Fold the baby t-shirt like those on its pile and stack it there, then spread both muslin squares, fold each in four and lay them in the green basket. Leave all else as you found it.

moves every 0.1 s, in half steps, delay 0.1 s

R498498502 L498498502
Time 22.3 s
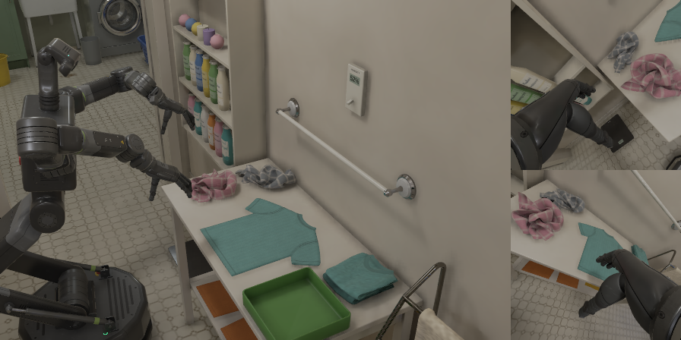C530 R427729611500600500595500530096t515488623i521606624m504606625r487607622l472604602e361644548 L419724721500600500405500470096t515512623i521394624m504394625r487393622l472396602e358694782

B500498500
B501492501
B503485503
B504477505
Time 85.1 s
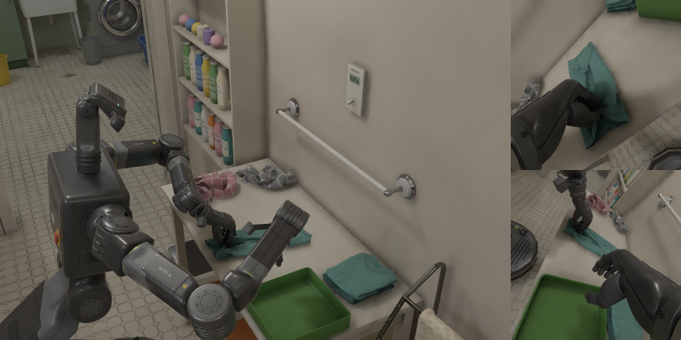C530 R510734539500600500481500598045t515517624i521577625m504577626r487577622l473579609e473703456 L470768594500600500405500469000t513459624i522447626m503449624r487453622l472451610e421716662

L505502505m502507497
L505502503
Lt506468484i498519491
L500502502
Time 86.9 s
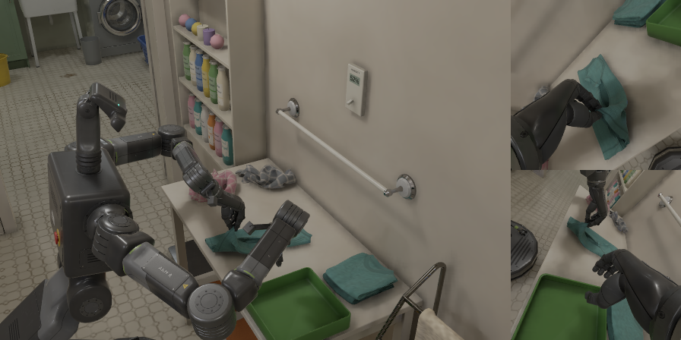C530 R510734539500600500481500598045t515517624i521577625m504577626r487577622l473579609e473703456 L478751597496600499405496469000t512459624i520447626m505449625r487453622l472451610e423706663

L532468511500500502500
L532472511500500502500
L521482508
hold
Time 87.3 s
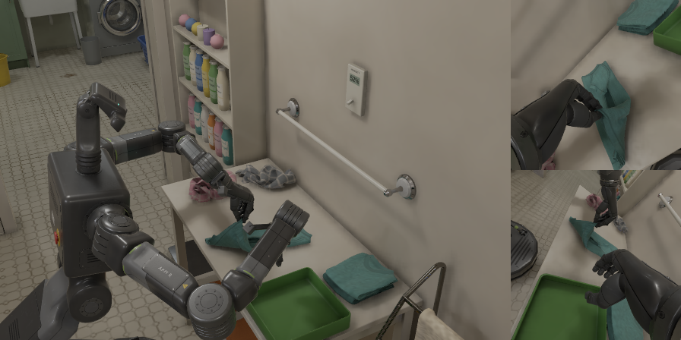C530 R510734539500600500481500598045t515517624i521577625m504577626r487577622l473579609e473703456 L485746599494600498405494469000t512459624i520447626m505449625r487453622l472451610e424702662

hold
hold
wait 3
L496500501
hold
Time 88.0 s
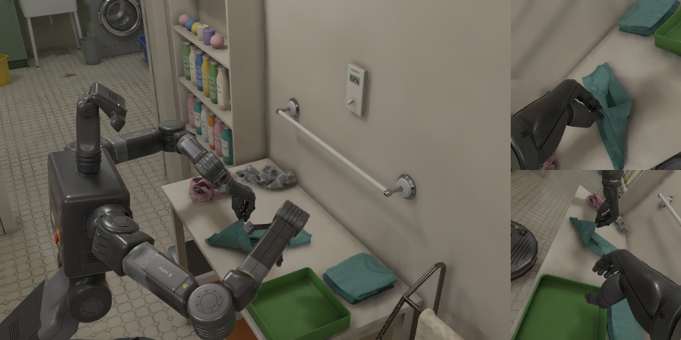C530 R510734539500600500481500598045t515517624i521577625m504577626r487577622l473579609e473703455 L485745599494600498405494469000t512459624i520447626m505449625r487453622l472451610e424702662

hold
hold
L486502479500500498500
L476508456501500496500
L470514447501500494500
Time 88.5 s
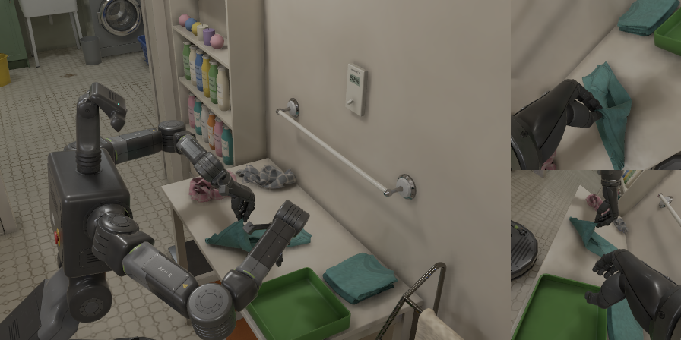C530 R510734539500600500481500598045t515517624i521577625m504577626r487577622l473579609e473703455 L483746597495600498405495469000t512459624i520447626m505449625r487453622l472451610e426703660

L472514449501500494500
L475516454503500496500
L478518457503500496500e521506468
L482520458
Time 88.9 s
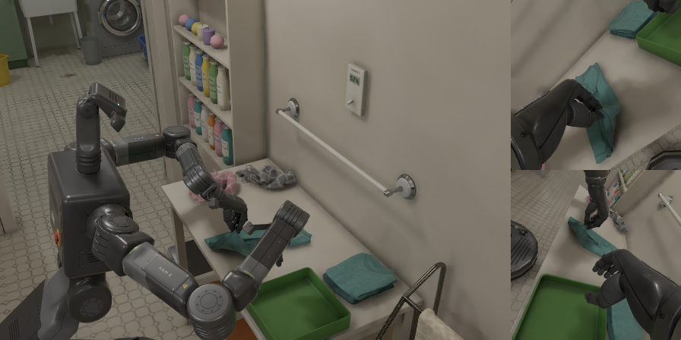C530 R510734539500600500481500598045t515517624i521577625m504577626r487577622l473579609e473703456 L479749587498600500405498469000t512459624i520447626m505449625r487453622l472451610e429705655

L486524458
L488528461
L489530465
L490526471
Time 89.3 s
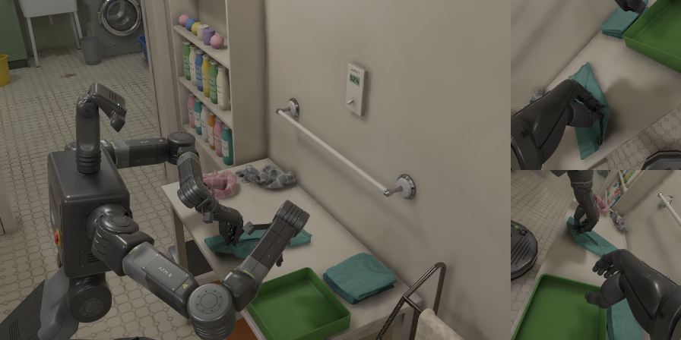C530 R510734539500600500481500598045t515517624i521577625m504577626r487577622l473579609e473703456 L476755579499600500405499469000t512459624i520447626m505449625r487453622l472451610e433708648

L488522479
L485514493
L483508505
hold
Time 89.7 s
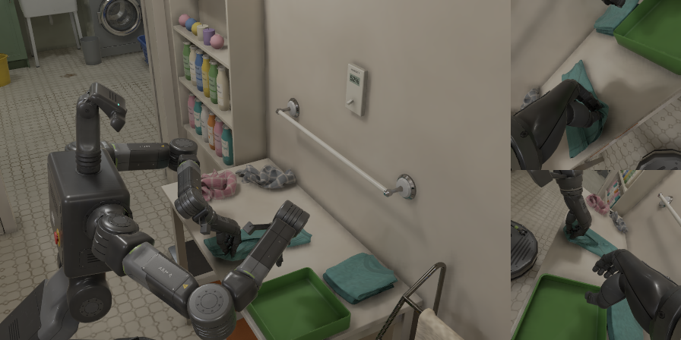C530 R510734539500600500481500598045t515517624i521577625m504577626r487577622l473579609e473703456 L474760574499600500405499469000t512459624i520447626m505449625r487453622l472451610e434711644

hold
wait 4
L498496502
hold
hold
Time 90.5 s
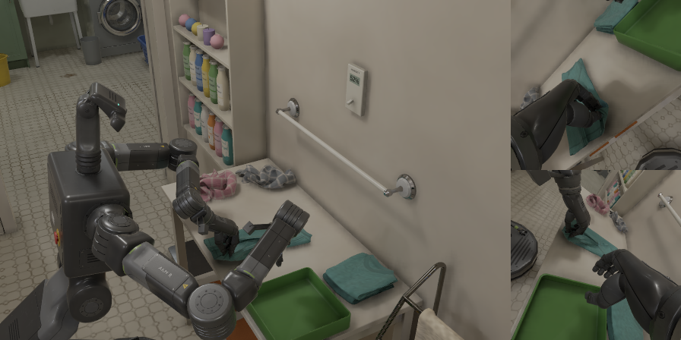C530 R510734539500600500481500598045t515517624i521577625m504577626r487577622l473579609e473703456 L473760575499600500405499469000t512459624i520447626m505449625r487453622l472451610e433711645

hold
L491500512
L487502524
L484504529e486498526
L485504525e489496524
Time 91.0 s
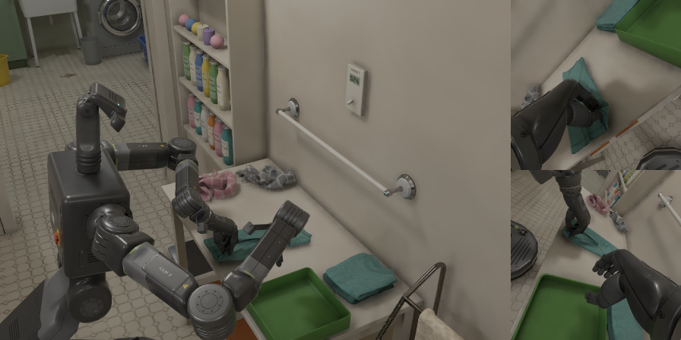C530 R510734539500600500481500598045t515517624i521577625m504577626r487577622l473579609e473703456 L472760577499600500405499469000t512459624i520447626m505449625r487453622l472451610e432712647

L485506523
L485508523
L485510523
L485512521
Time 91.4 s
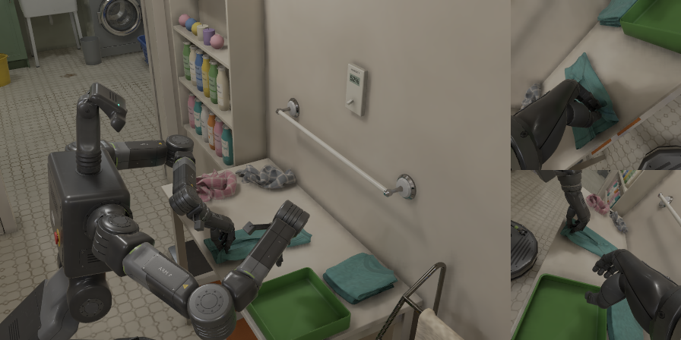C530 R510734539500600500481500598045t515517624i521577625m504577626r487577622l473579609e473703456 L469762582499600500405499469000t512459624i520447626m505449625r487453622l472451610e429712652

L488514520
L490512518t507469485
L491508512t505480491i500510495m499500498r499493501l498494501
Lt504504499i501493499m499487501r499480502l498484501
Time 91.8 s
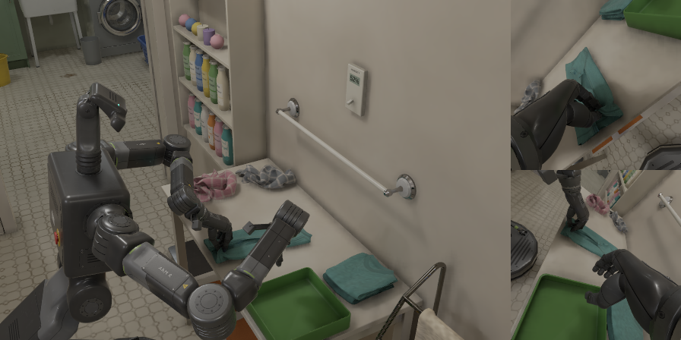C530 R510734539500600500481500598045t515517624i521577625m504577626r487577622l473579609e473703456 L467765586499600500405499469000t512459624i520447626m505449625r487453622l472451610e426713656

Lt503520500i501483500m500481501r498475500l499477500
L500498500t503525501i500481500m500485500r500482499l502481499
Li500485500m500488500r502490498l502489499
Lt500507500i500494499r502496499l501495499
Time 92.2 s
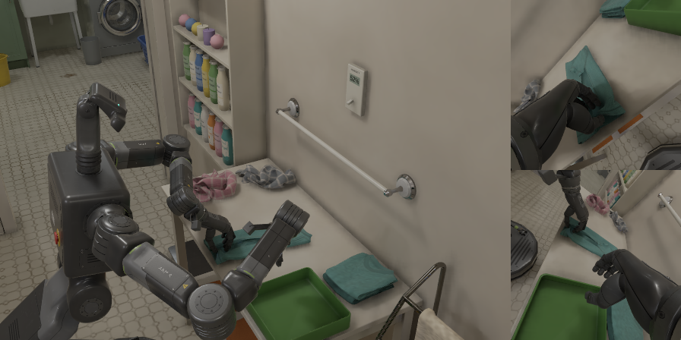C530 R510734539500600500481500598045t515517624i521577625m504577626r487577622l473579609e473703456 L467766587499600500405499469033t515478624i521429626m504430625r486428622l472427610e426714657

Lt500501500i500499500
hold
hold
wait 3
L496500501501500496500
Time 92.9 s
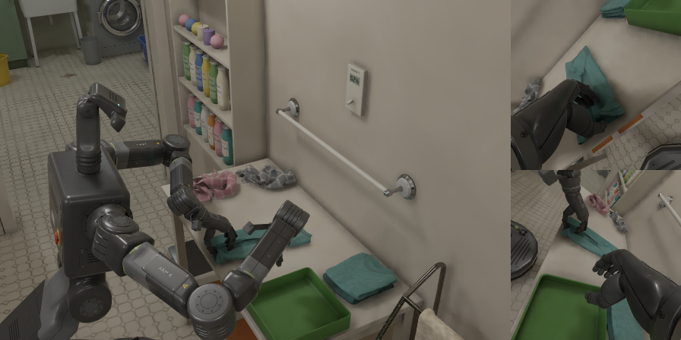C530 R510734539500600500481500598045t515517624i521577625m504577626r487577622l473579609e473703456 L467765587499600500405499469041t515481624i521426626m504425625r488425621l472423609e426714657

hold
L494500501501500494500
L494498499
L494498499501500496500
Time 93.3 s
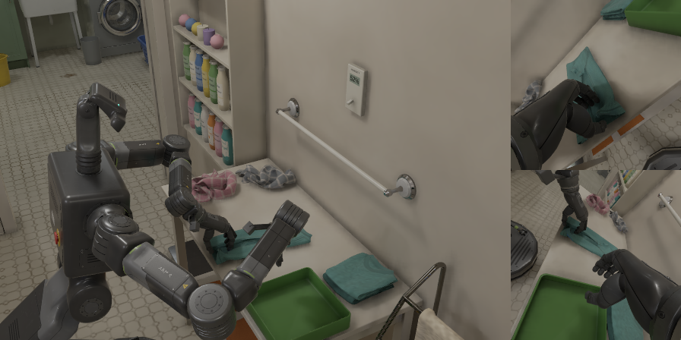C530 R510734539500600500481500598045t515517624i521577625m504577626r487577622l473579609e473703456 L466766587502600501405502469041t515481624i521426626m504425625r488425621l472423609e426714657

L496498499501500494500
L494500501501500494500
L494496501501500496500
L493480505
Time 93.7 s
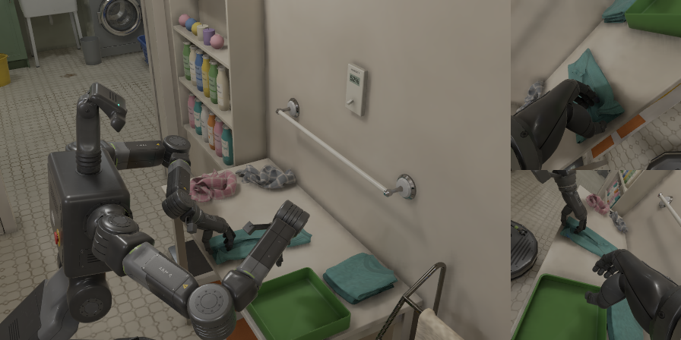C530 R510734539500600500481500598045t515517624i521577625m504577626r487577622l473579609e473703456 L466766586505600502405506469041t515481624i521426626m504425625r488425621l472423609e426715656

L492464509500500498500e503474507
L492454511
L492456511
L492470507
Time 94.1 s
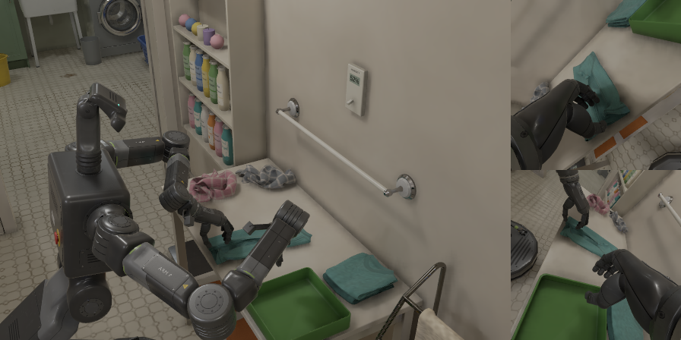C530 R510734539500600500481500598045t515517624i521577625m504577626r487577622l473579609e473703456 L465759588506600502405507469041t515481624i521426626m504425625r488425621l472423609e426711658

hold
hold
hold
R480504516500510500500t501503500i500499500m500499500r500499500l500499500 L493494515500510502500t500498500i500501500m500501500r500501500l500501500
R461512533500522500500t501507499i500497500m500498499r500497500l500497500 L486488530500518502500i500502500m500502500r500502500l500502500
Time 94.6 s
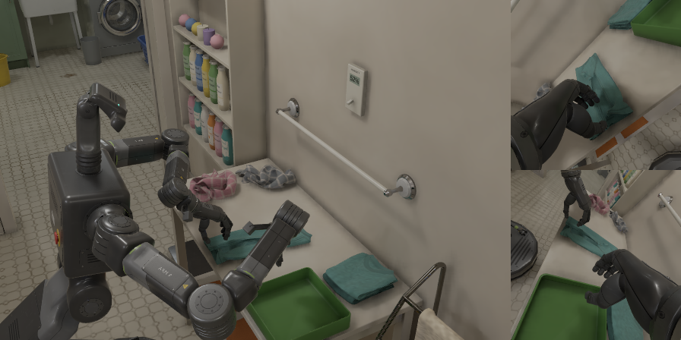C530 R510734539500600500481500598045t515517624i521577625m504577626r487577622l473579609e473703456 L464757589506600502405507469041t515481624i521426626m504425625r488425621l472423609e426709659

R448518542500528500500t500501500i500499500m500499500 L482484539500522502500t500495500i500503500m500501500
R450518543500528500500t500505500i500497500m500498500r500497500l500497500 L482484539500522502500t500498500m500502500l501502500
R453518541500528500500t500499500i500498500e498496498 L484486538499522504500t500497500i500503500r500501500
R453518541500528500500t500503500r500498500l500497500 L484488538499524504500t500494499i500505499m500503500r500502500l500502500
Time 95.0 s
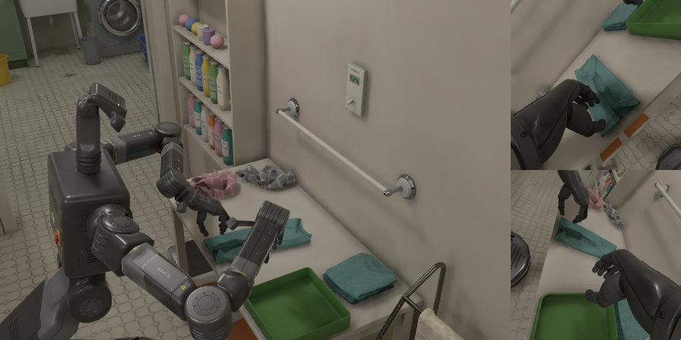C530 R502738546500600500499500600039t515522624i521575625m504575625r487574622l472576609e472704454 L461754595505600501402505483035t515477624i521429626m504427625r488427621l472425609e417706668

R451516541500528500500t501509498i500495499m500497499r500498500l500498500 L484486538499524504500t500499500i500501500m500501500l500501500
R451518541500528500500t500501500i500497500m500495500r500497500l500497500 L484486538499522504500m500502500r500502500l500502500e442476543
R451518541500530500500t500503500i500498500m500498500 L484486539500522502500e441474539
R453518541500530500500t499497501m500499500r500498500 L484486539500522502500t500499500i500501500m500502500r500502500l500502500
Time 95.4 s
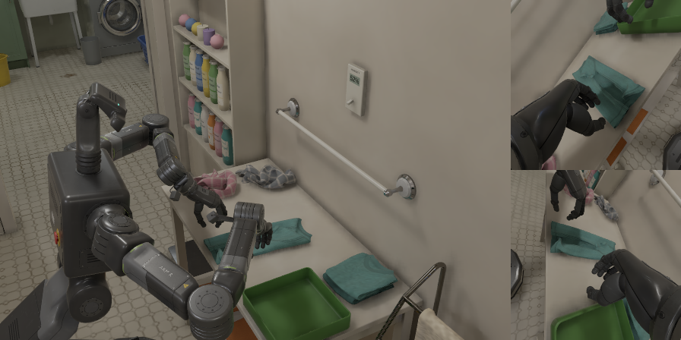C530 R492742555500600500519500598029t516528623i521570625m504572625r487571622l472573609e473704456 L458752603502600500400502499030t515475624i521431625m504429625r488429621l472427609e406702678

R451518541500528500500t500499500l500498500 L482486537499522504500t500497500i500503500m500501500
R455514538502526500500t500506499i500496500m500497500r500499500l500499500 L484484536500520502500t500499500i500501500m500501500
R471508523502518500500t500499500i500501500m500501500 L489490522500512502500
R488502508t500505500i500498500m500499500
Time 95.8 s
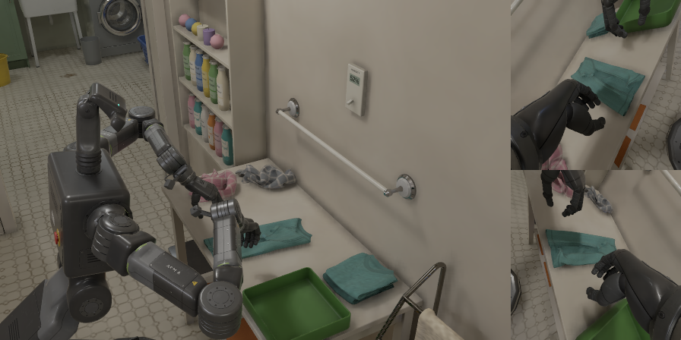C530 R483746563500600500538500593028t515527624i521569625m504570625r487569621l472571609e477708462 L455749611500600500401500515027t515474624i521433626m504431625r488431621l472429609e393698685

Rt500497501i500500501m500499500
Ri500499500 L500498498500500500500
hold
hold
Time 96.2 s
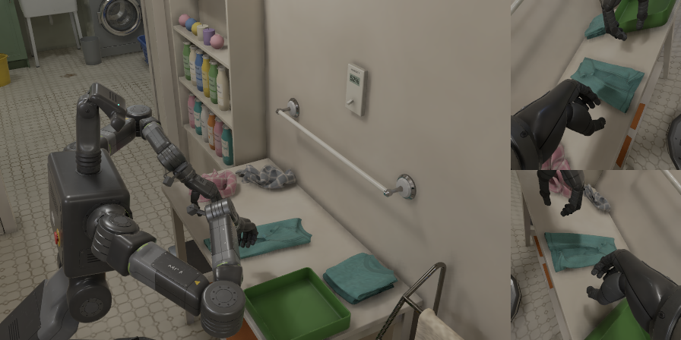C530 R481747564500600500541500591027t515526624i521568625m504569625r487569621l472571609e478709463 L455749612499600500401500517028t515475624i521432626m504432625r488431621l472429609e391697685

hold
hold
R498500500
hold
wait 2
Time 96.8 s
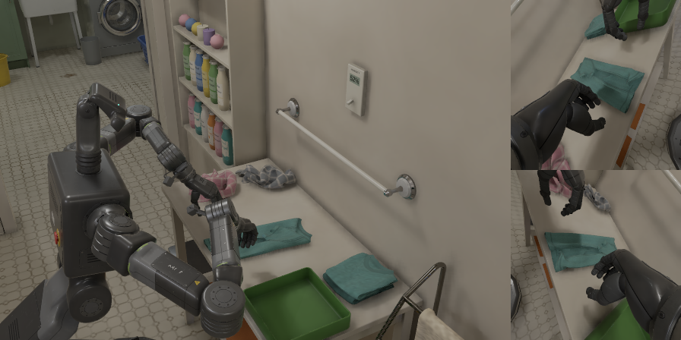C530 R481747564500600500541500591028t515526624i521568625m504569625r487569621l472571609e478709463 L455749612499600500401500517028t515475624i521432626m504432625r488431621l472429609e392697685

R477516520505500503500 L498514489493506496500
R457536540511498508500 L501530478487512495500
R449544549514498511500 L503536476483514494500
R456540544516500511500 L503532478481514494500
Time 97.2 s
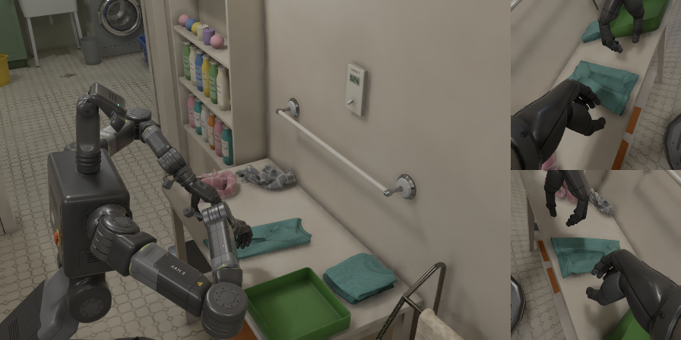C530 R475753571495600506540496591028t515526624i521568625m504569625r487569621l472571609e479715467 L455754608502600492403504523028t515475624i521432626m504432625r488431621l472429609e390702686

R464536533516500510500 L502528482481514494500
R474532525514500509500 L503526484483512494500
R484526519509500506500 L503522486489508496500
R490522516 L502520488
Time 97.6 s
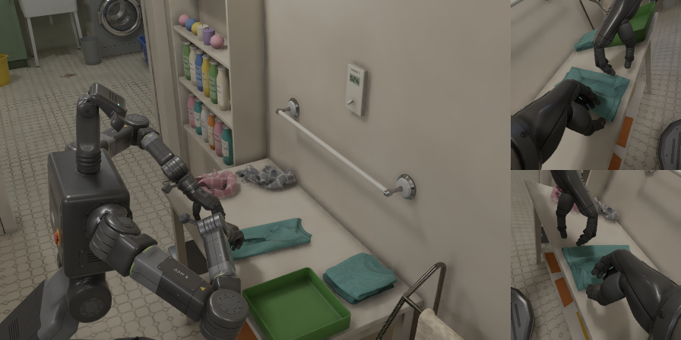C530 R469759576489598515541491591028t515526624i521568625m504569625r487569621l472571609e478721469 L456759604504598481405510530028t515475624i521432626m504432625r488431621l472429609e387707686

R493520513 L502518490
R494518509 L502518490
R494514507 L502516492
R495510505 L501512496
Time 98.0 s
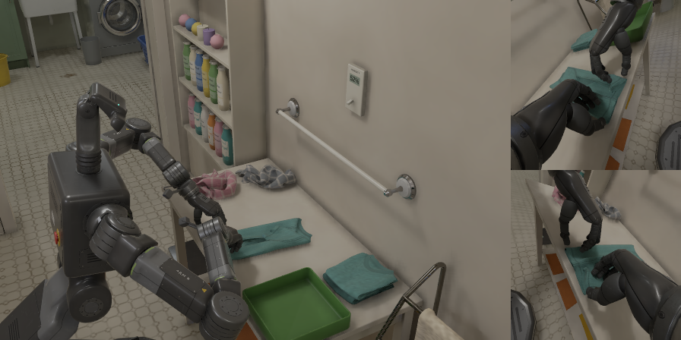C530 R468764579488598516541490591028t515526624i521568625m504569625r487569621l472571609e478724471 L457763602504598480405510531028t515475624i521432626m504432625r488431621l472429609e387710685

R498504502
hold
hold
R498508502 L502508498e507498497
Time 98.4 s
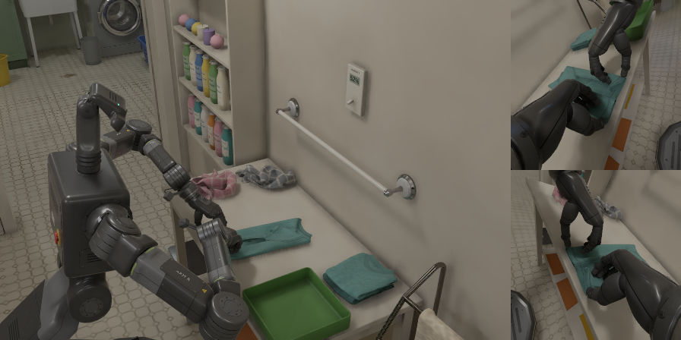C530 R468765579488598516541490591028t515526624i521568625m504569625r487569621l472571609e477726472 L457765602504598480405510531028t515475624i521432626m504432625r488431621l472429609e388712685

R497518504 L505518497
R498518502 L503518496
R498510500 L500510498
R498506500 L498504500
